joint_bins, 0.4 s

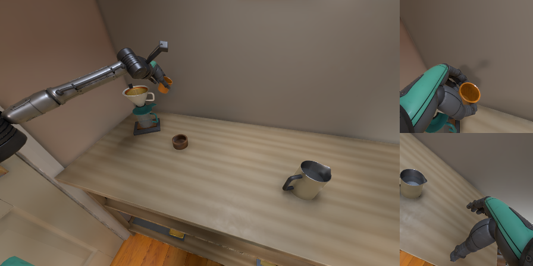R joints 54 132 -46 129 112 -43 8, 364 -432 232, 0 0 -100, 100 0 0, 96, tips 15 -12 123, 21 106 124, 4 106 125, -13 107 122, -28 104 102. L joints 92 60 -77 89 41 -54 86, 705 340 253, 53 -22 -82, -73 -61 -31, 43, tips 15 -16 124, 20 -73 125, 5 -74 125, -12 -70 122, -28 -70 109. Torso joints 238. Base. Head 15 33. Camera 144 24 480, 73 23 -64, 26 -96 -4

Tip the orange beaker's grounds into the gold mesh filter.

129 128 128 128 129 127 128 255 128 128 128 128 128 128 128 128 128 128 128 128 128 128 128 103 106 127 125 102 145 191 75 128 128 128 128 128 128 128 128 128 128 128 128 128 128 128 127 128 128 128 128 128
